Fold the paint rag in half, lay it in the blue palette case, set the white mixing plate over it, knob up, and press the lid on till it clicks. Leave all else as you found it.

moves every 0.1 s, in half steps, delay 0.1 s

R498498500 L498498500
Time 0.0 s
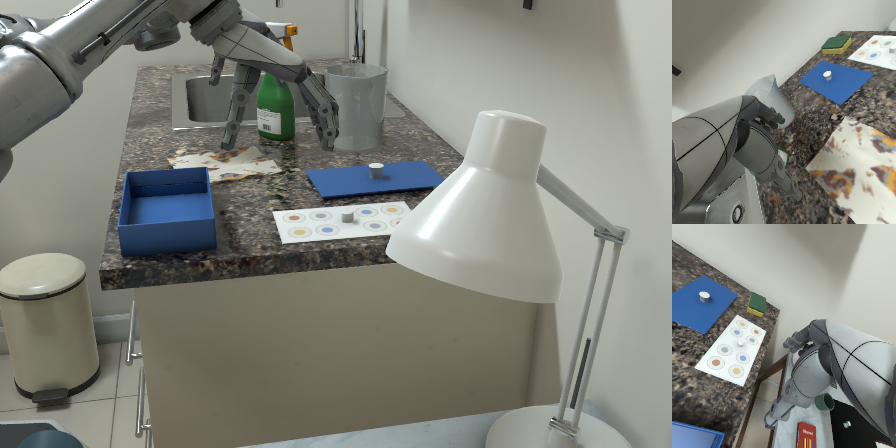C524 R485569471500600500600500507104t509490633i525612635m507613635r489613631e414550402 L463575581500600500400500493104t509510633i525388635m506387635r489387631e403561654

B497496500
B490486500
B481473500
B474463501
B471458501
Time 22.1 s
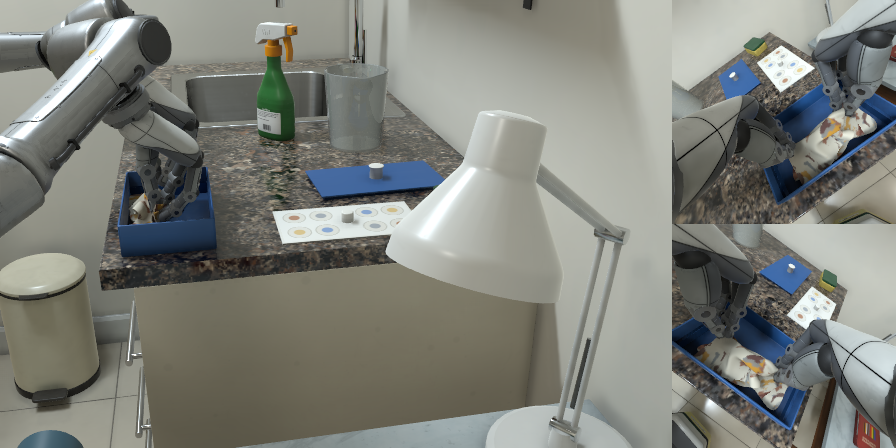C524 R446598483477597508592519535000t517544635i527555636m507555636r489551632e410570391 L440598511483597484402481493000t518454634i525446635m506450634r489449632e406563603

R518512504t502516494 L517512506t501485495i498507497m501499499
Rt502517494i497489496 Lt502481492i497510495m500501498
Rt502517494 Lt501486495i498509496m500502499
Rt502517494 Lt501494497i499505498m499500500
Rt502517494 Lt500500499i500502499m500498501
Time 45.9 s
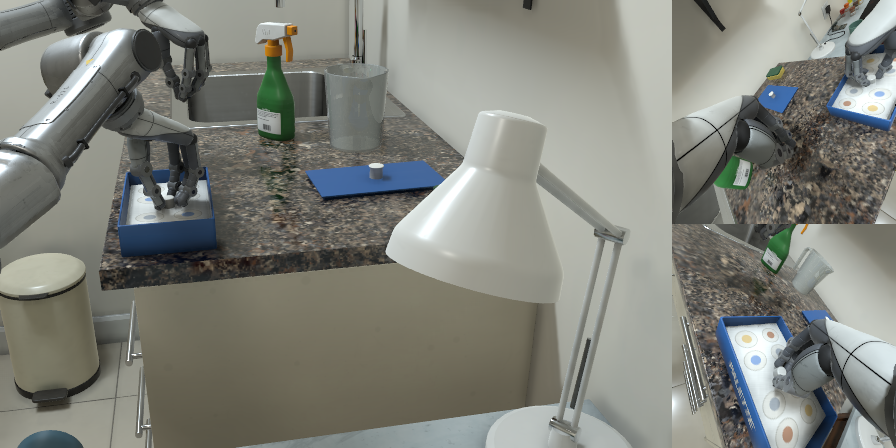C524 R443599496503600499565498576013t516536634i526566636m507564636r489559631e412571395 L438575558500600500405500531000t518454633i526444636m506447635r489445632e370550640

Ri500501500m500501500r500502500
Rt499496500i500504500m500504500r500504500
Rt499492499i500507499m500509499r500509500
Rt499491500i499506500r500509500
Rt499494500m500504500r500510500
Rt500499500
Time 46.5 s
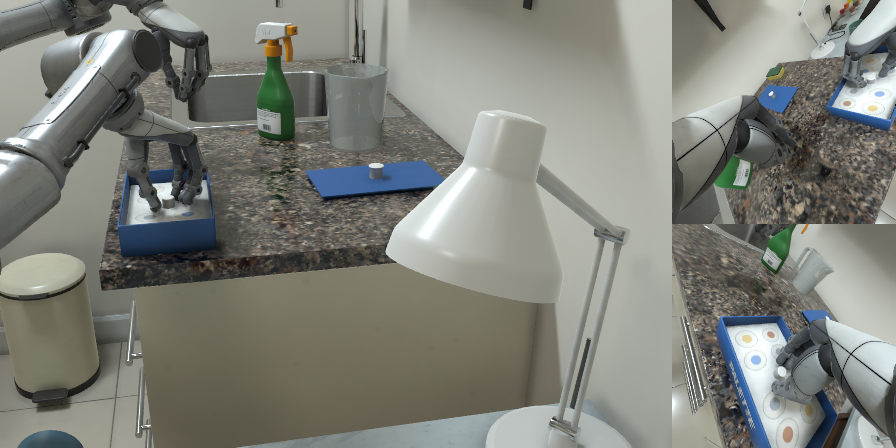C524 R443599496503600499565498576029t515528634i525573636m507573635r489570631e412572395 L438575558500600500405500531000t518454633i526444636m506447635r489445632e370550640

hold
hold
hold
R498468498 L526502491500502500500t500499500i499502500m500499500r500499500
R498438491500502498500 L557506484t499507501i501495501m501492501r500492501
R502428464500506500500 L583508477500504500500t497517501i501486501m501486501r500481501
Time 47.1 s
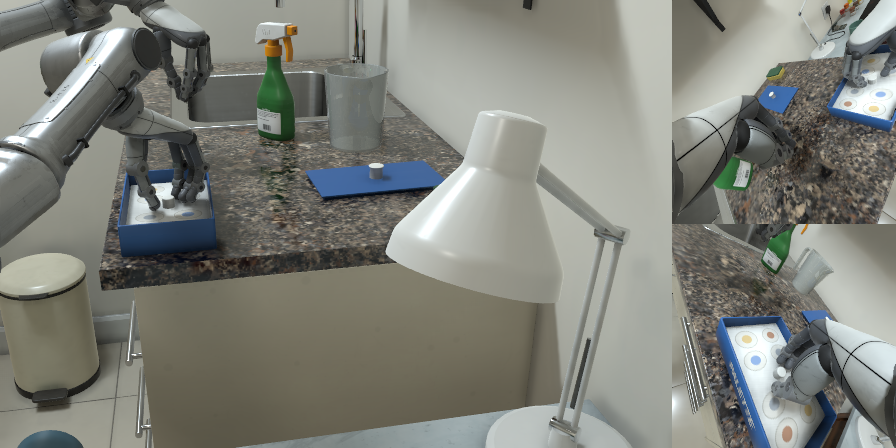C524 R442594496504600499566498575029t515528634i525573636m507573635r489573631e413568395 L442576557500600500405500532000t518454633i526443637m506446635r489444632e375552638

R502434433500512502500 L598510474t496522501i501479500m500483500r500478500
R504452407502518502500e460480438 L603512469500504498500t497516500i500483500m500487499r500487499
R502472394502520502500 L603510469500504498500i498491498m500490499r500494499
R503482390500520502500 L604512471500504498500t500502500m500494500
R505482391500520502500 L606512472501504496500
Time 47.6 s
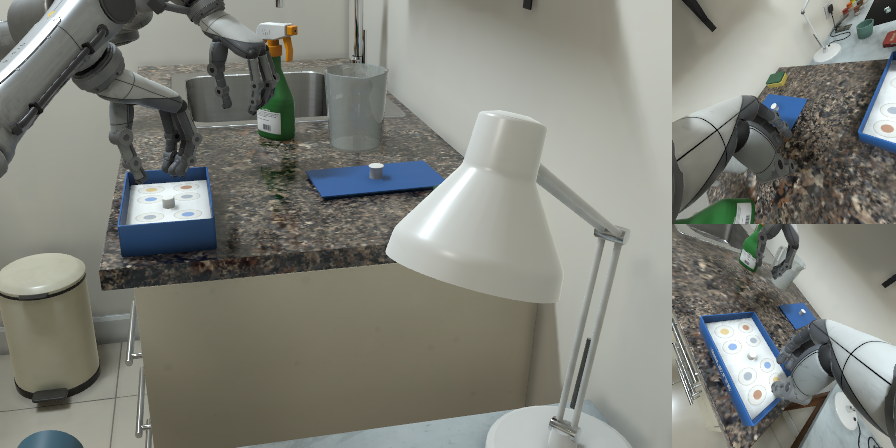C524 R444581471503600500577498564029t515528634i525573636m507573635r489573631e401561378 L472579550499600500407499536037t514477634i525423636m506424635r489422631e393557622

R505482391500520502500 L606512474501504496500
R505482391500520502500 L604510473501504496500
R505482393502520502500 L604512473501504496500
R504482397502518502500 L604514473499504496500
R504486417500516502500 L602524475499504496500
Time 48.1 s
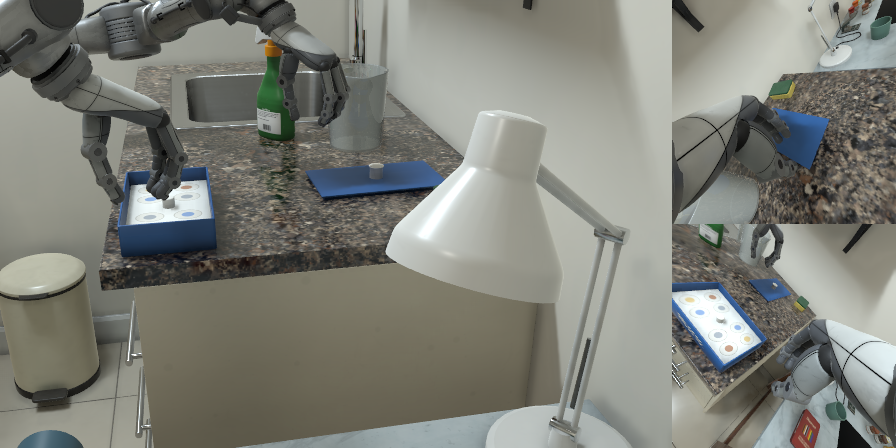C524 R445577444501600501587499550029t515528634i525573636m507573635r489573631e380556360 L498583543498600500408498539038t514477634i525422635m506423635r489422631e408558600

R502490443498512502500 L595536478501504496500
R500494469 L573540485501504496500
R498496489500502500500 L549536490
R496496499 L523522497
L506508499
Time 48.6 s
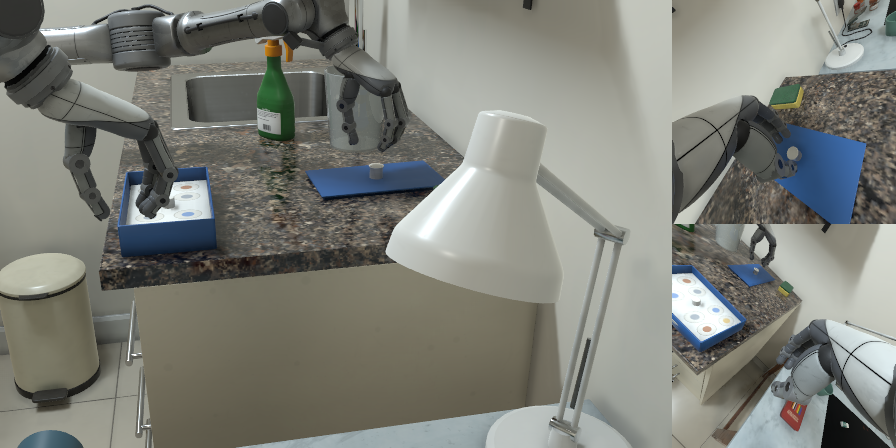C524 R446576433500600501590500544029t515528634i525573636m507573635r489573631e374554357 L519592538498600500410499543038t514477634i525422635m506423635r489422631e415558579

L500500502501500496500
hold
hold
hold
hold
hold
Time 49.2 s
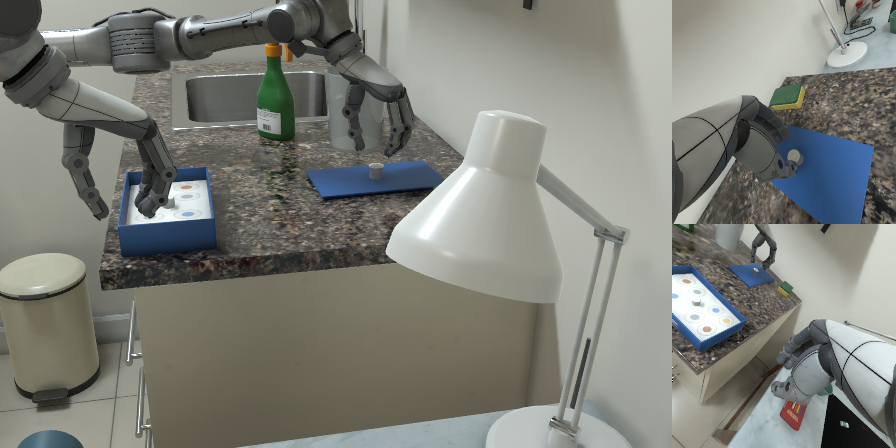C524 R446576433500600501590500544029t515528634i525573636m507573635r489573631e374554357 L519593537500600500410500543038t514477634i525422635m506423635r489422631e415559579

hold
R497496503 L495498505
R497496505 L494498507
hold
hold
hold
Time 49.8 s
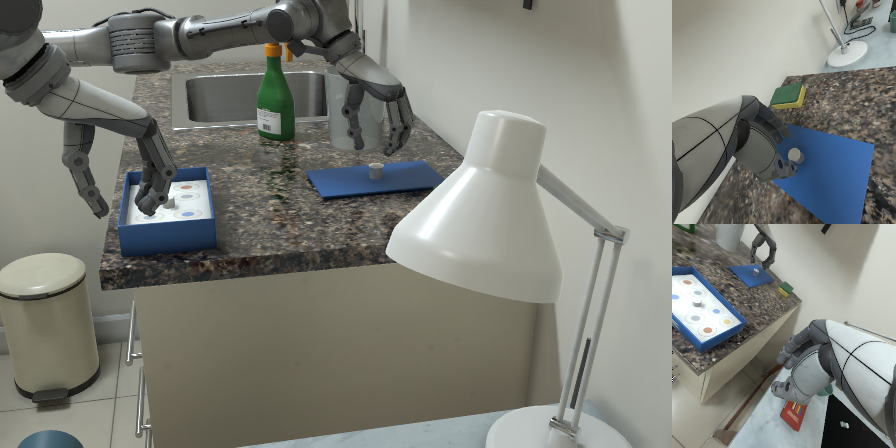C524 R446576433500600501590500544029t515528634i525573636m507573635r489573631e374554357 L519593538500600500410500543038t514477634i525422635m506423635r489422631e415559579

L499516504
L501534504
L501536504
L497528503
R498498502 L496524501e503508495
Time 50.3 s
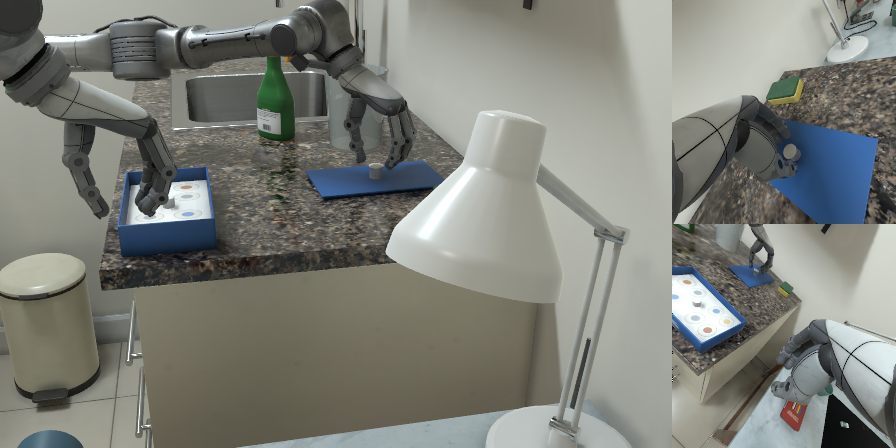C524 R446576433500600501590500544029t515528634i525573636m507573635r489573631e374554357 L520601539500600500409500543038t514477634i525422635m506423635r489422631e415563579

L496522501
L498510502
hold
L496498501
hold
L495498503t501497500i500502500m500502500r500502500
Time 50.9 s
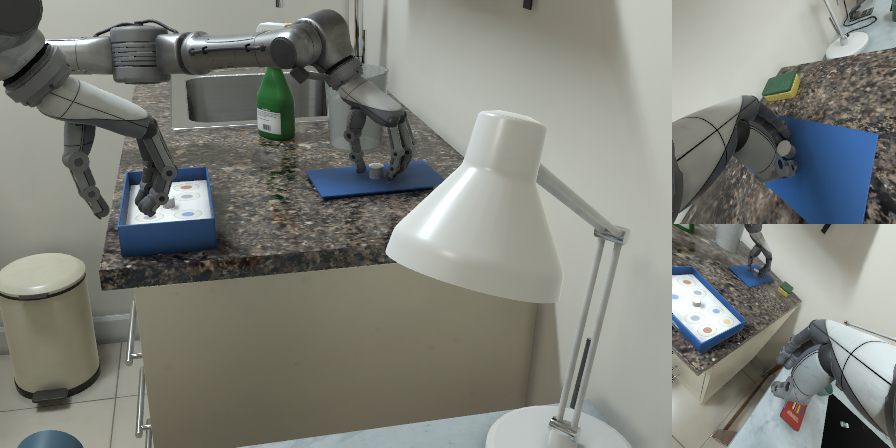C524 R446576433500600501590500544029t515528634i525573636m507573635r489573631e374554357 L520603539500600500410500543038t514477634i525422635m506423635r489422631e415564580

Lt501494500i500505500m500505500r500505500
Lt501494500i500505500m500505500r500505500
Lt501495500i500505500m500505500r500505500
Lt501496500i500505500m500505500r500505500
Lt501496500i500505500m500505500r500505500
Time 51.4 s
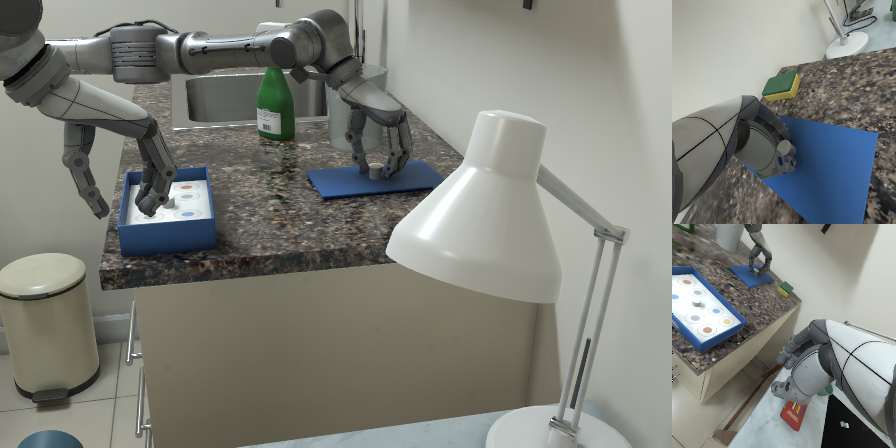C524 R446576433500600501590500544029t515528634i525573636m507573635r489573631e374554357 L520603539500600500410500543023t515469634i525429635m506430635r489429631e415564580

Lt501496500i500505500m500505500r500505500
Lt501496500i500505500m500505500r500505500
Lt500501500i500505500m500503500r500505500
Lt500497499i500502499m500501499r500505500
Lt501491497i499503498m500502498
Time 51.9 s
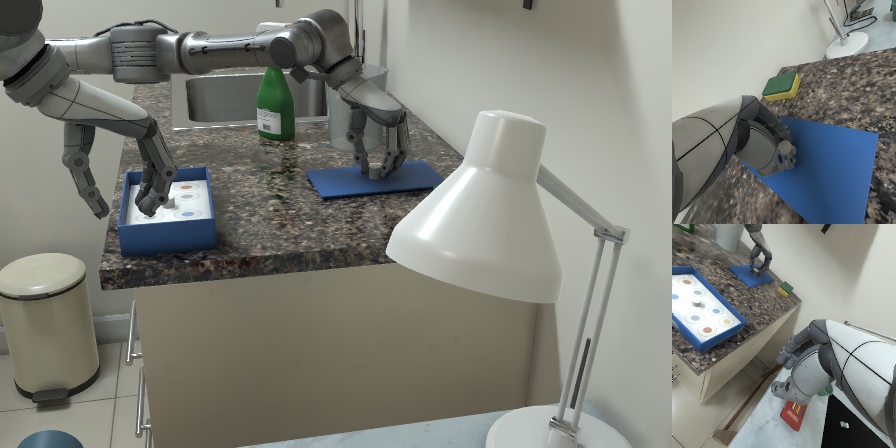C524 R446576433500600501590500544029t515528634i525573636m507573635r489573631e374554357 L520603539500600500410500543017t515468635i525435636m506434636r489437631e415564580

Lt502485496i499504498
L496494501t501486496i499506498m500503499
L494470501500498500500t500492498i499505499m500503499
L490444498500496500500t500493498
L486430497500496500500t500493498
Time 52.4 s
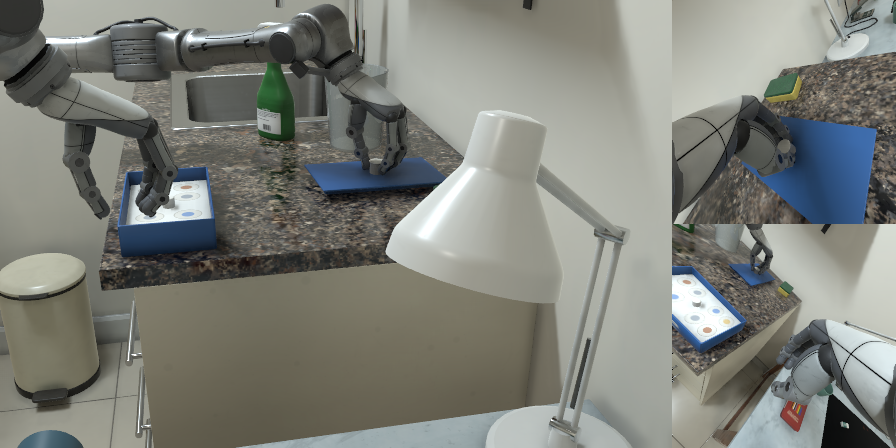C524 R446576433500600501590500544029t515528634i525573636m507573635r489573631e374554357 L519597538500600500409500541015t516465634i525434636m506433635r489439631e415561580

L481430494500492500500t500492498
L465442484500480500500t500491498i499506498m500504499
L445458472500466500500t500489497i499507497m500504498
L424480463500456500500t501489496
L414492455500450500500t500489497e493502521
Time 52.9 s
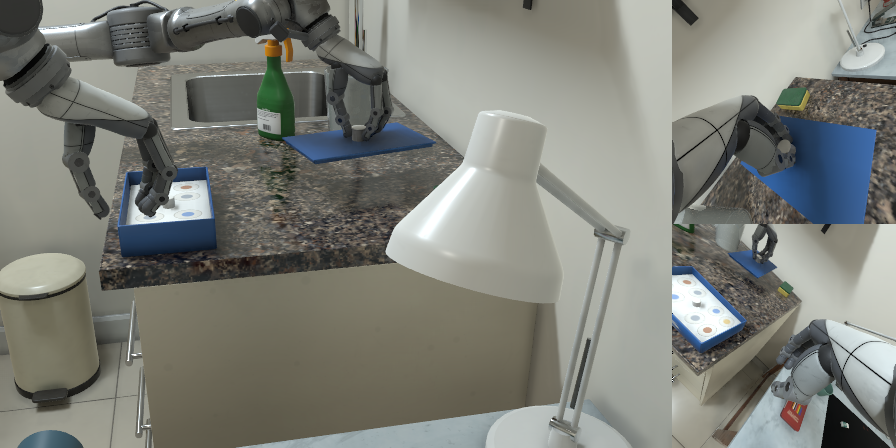C524 R446576433500600501590500544029t515528634i525573636m507573635r489573631e374554357 L508585532501600500402501518015t516465634i525434635m506434635r489439631e413557588

L408498451500446502500t500489497i499507498e500496502
L406500451500446502500t500489497m500504499
L408500451500446502500t500489497
L408502451499446504500t500489497e513498458
L409498450501446504500t500489497e513468452
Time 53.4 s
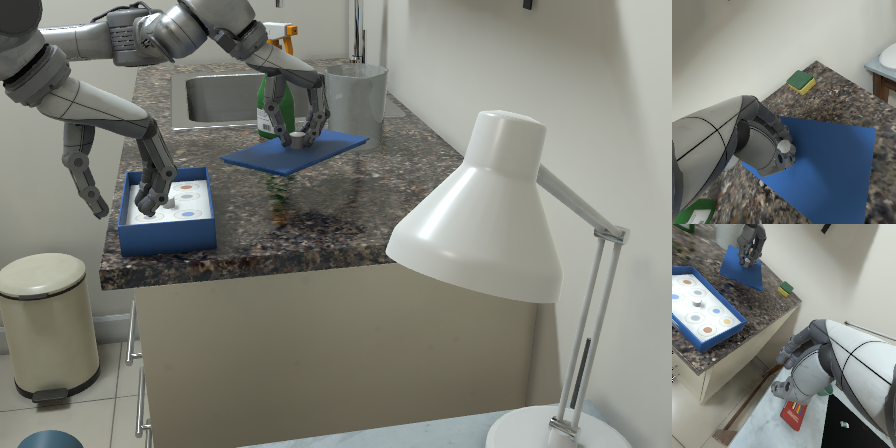C524 R446576433500600501590500544029t515528634i525573636m507573635r489573631e374554357 L481585518501600499407501463015t516465634i525434635m506434635r489439631e413557586

L409498450502448502500t500489497e509438451
L407498449502446502500t500489497e507426440
L406498451501446504500t500489497e502420433
L408496451501446504500t500489497e498416426
L410498454501448504500t500489497e492420423
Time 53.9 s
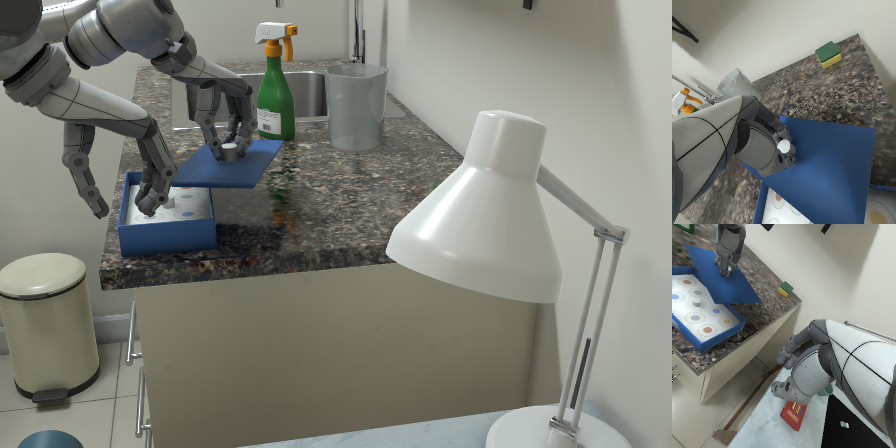C524 R446576433500600501590500544029t515528634i525573636m507573635r489573631e374554357 L459585505501600500433501426015t516465634i525434635m506434635r489439631e414538572

L419502458502456502500t500489497e487426428
L434506465502468502500t500489497e485438437
L448510474501482504500t500489497e485452454
L461514481t500489497e487464466
L475508491t500489497e490476479
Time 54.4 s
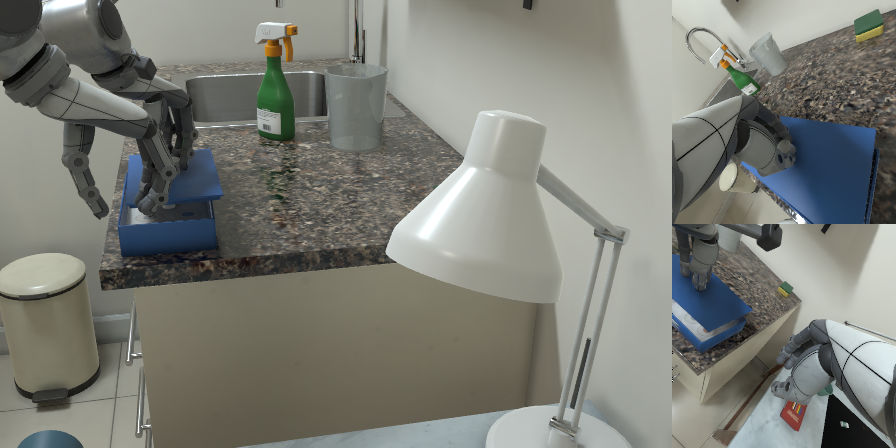C524 R446576433500600501590500544029t515528634i525573636m507573635r489573631e375554357 L443588497500600501453501412015t516465634i525434635m506434635r489439631e410522558

L488502497t500489497e492482488
L494500499t499489497e492482490
L496498499t499489497e492484490
Lt499489497
Lt499489497
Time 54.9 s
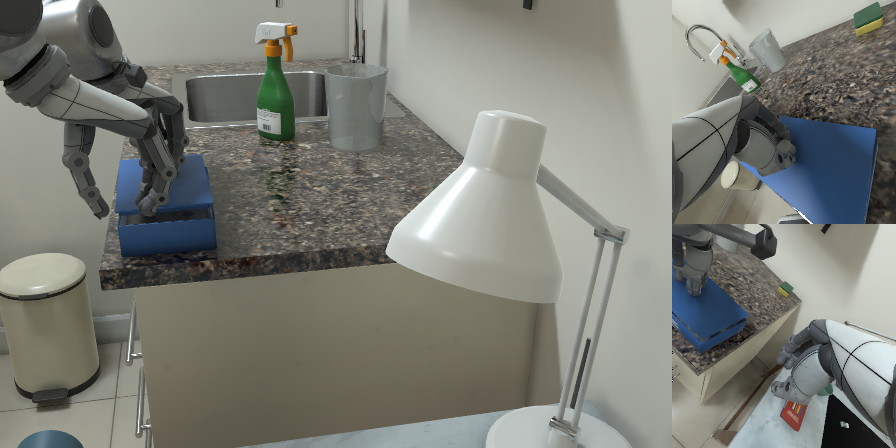C524 R446576433500600501590500544029t515528634i525573636m507573635r489573631e375555357 L442588496499600501453501412015t516465634i525434635m506434635r489439631e408517556

Lt499489497
Lt499489497
Lt499489497
Lt499489496
Lt499489496
Lt499489497m500505498
Lt499489497
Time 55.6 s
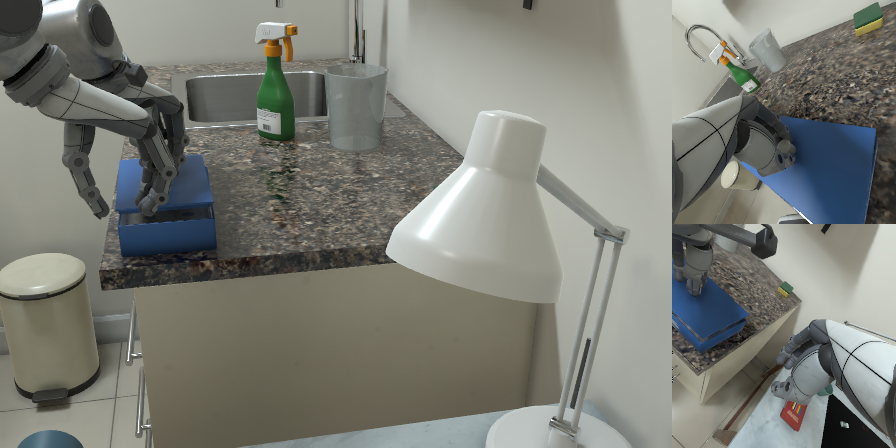C524 R446576433500600501590500544029t515528634i525573636m507573635r489573631e375555357 L442588496499600501453501412015t516465634i525434635m506434635r489439631e408517556

L500498502t499489497
Lt499489497
Lt499489497
Lt499489497
Lt499489496m500504498
L498502502t499489496
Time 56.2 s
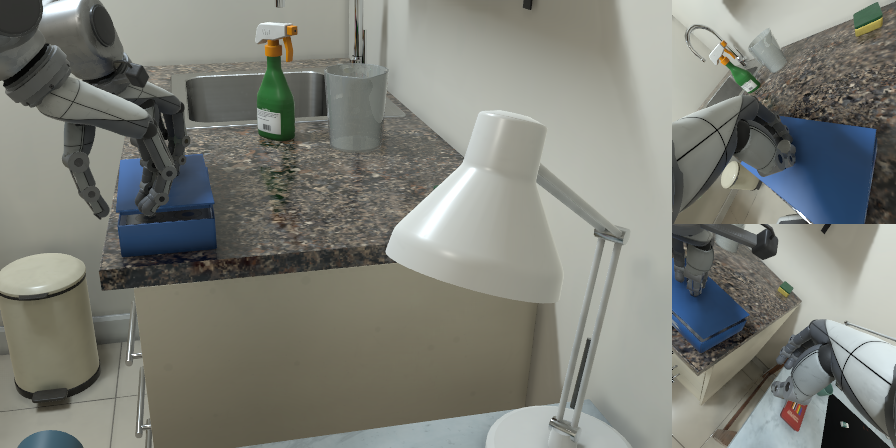C524 R446576433500600501590500544029t515528634i525573636m507573635r489573631e375555357 L442588496499600501453501412015t516465634i525434635m506434635r489439631e408517556

L500512502500504498500t499489497e499498494
L500516502502506498500t499489497e498496491
Lt498489497
Lt498489497
Lt498489497
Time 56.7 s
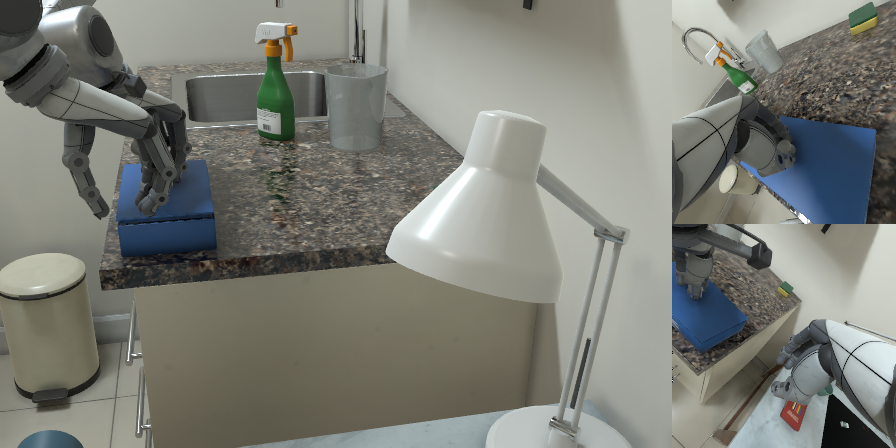C524 R446576433500600501590500544029t515528634i525573636m507573635r489573631e375555357 L442591496500600502451502413015t516465634i525434635m506434635r489439631e407517555

Lt498489497
L499498504t498489497
L499500506498502502500t498489497e498494500
L499502506t498489497e494486499
L497502503t498489497e493486492
L498504502t498489497e494490489
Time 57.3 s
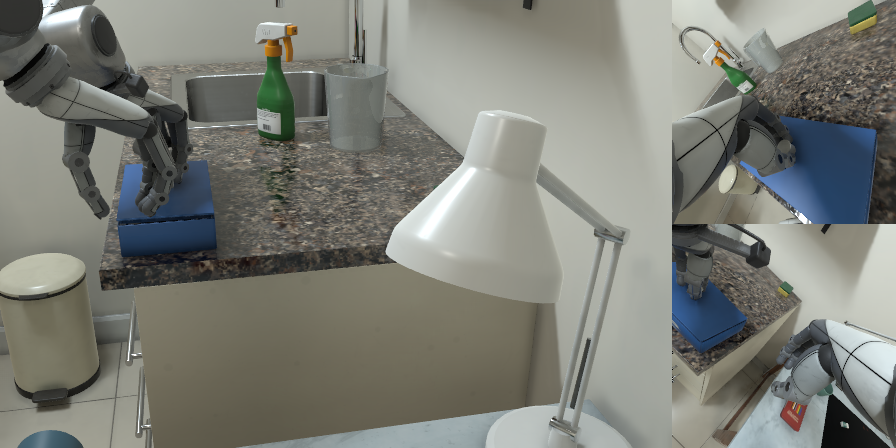C524 R446576433500600501590500544029t515528634i525573636m507573635r489573631e375554357 L443591497499600501450501413015t516465634i525434635m506434635r489439631e406514555

L498506500t498489497e494492489
L498508502t498489497e494492489
L498512502t498489496i500506498e497494487
L497512503t498489497e498498489
L497516503t498489497e504506493
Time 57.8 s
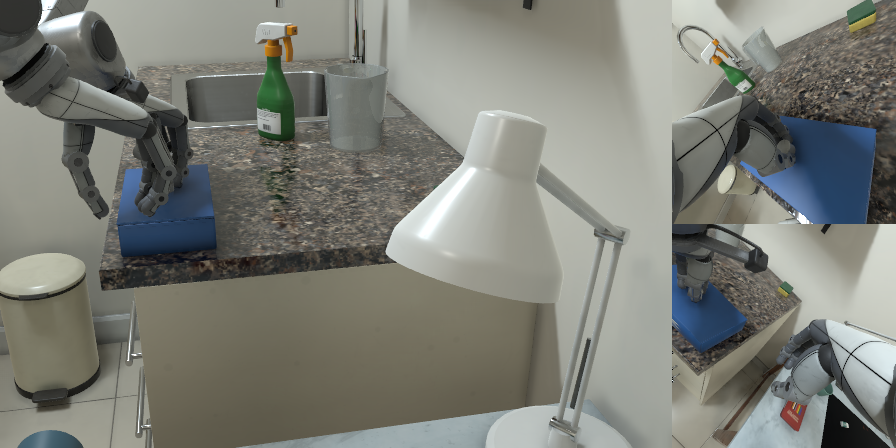C524 R446575433500600501590500544029t515528634i525573636m507573635r489573631e375554357 L442593496500600501450501413014t516465634i525435635m506434635r489439631e404511553

L497518503500500500500t498489497
Lt501489497i498506498
Lt501489497
Lt501489497
Lt501489497
L499512504t501489497
L499506504t501489497
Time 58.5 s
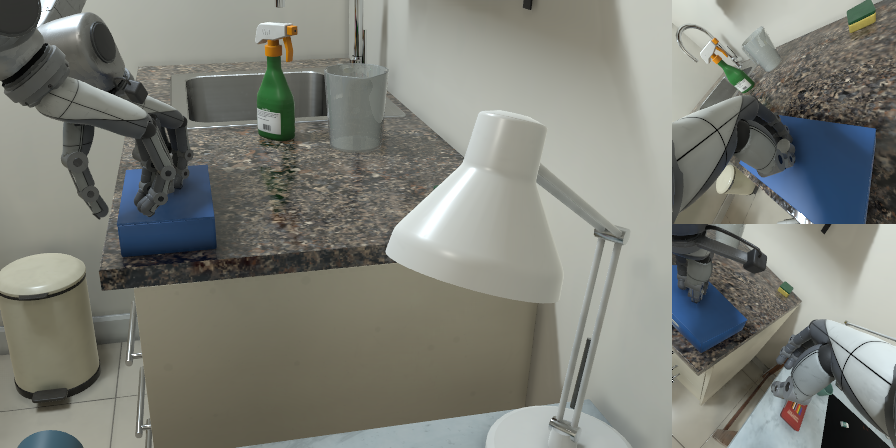C524 R446576433500600501590500544029t515528634i525573636m507573635r489573631e375555357 L442593496500600500450500414014t516464633i525434635m506434635r489439631e404511553

L498496502t501489497
L498488502t501489497
L497484503t501488497m500504499
Lt501488497
Lt501489497
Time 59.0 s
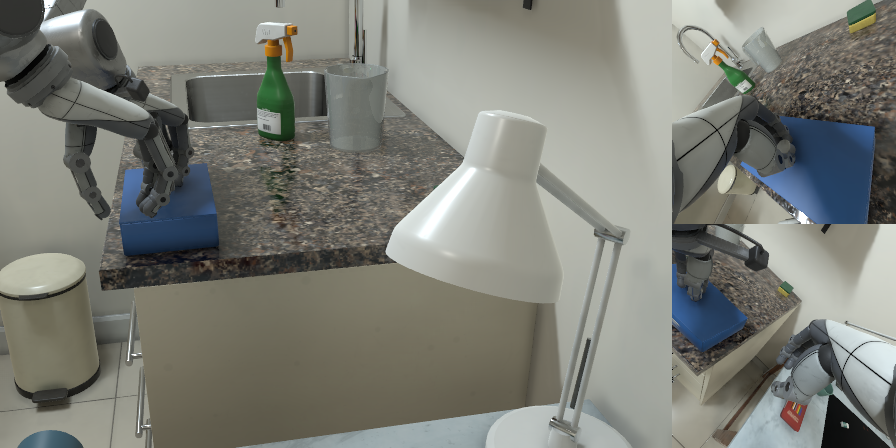C524 R446576433500600501590500544029t515528634i525573636m507573635r489573631e375554357 L443592496499600501450501413015t516464634i525434635m506434635r489439631e404510553

Lt501489496
Lt501489496
L498496502t501489496
Lt501489497
Lt501489497
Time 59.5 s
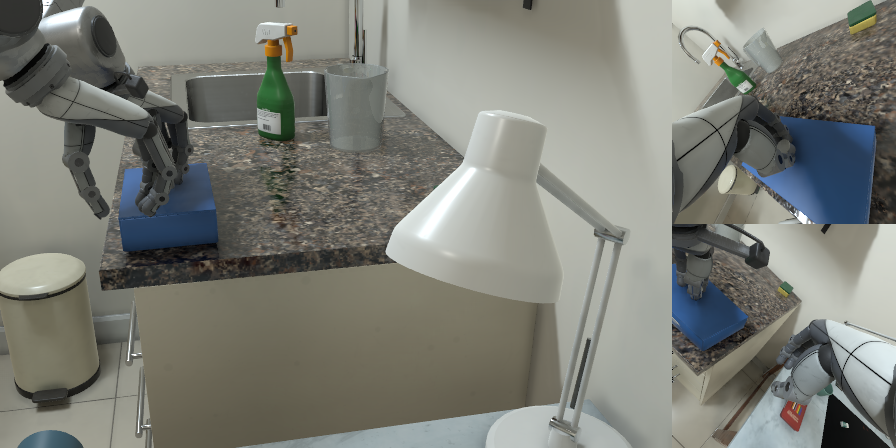C524 R446576433500600501590500544029t515528634i525573636m507573635r489573631e375554357 L443592496500600501450501413015t516464633i525434635m506434635r489439631e404510553

L498502502t501489497
L498510502t501489497
L498508502t501489497
L498502502t501489497
Lt501489497
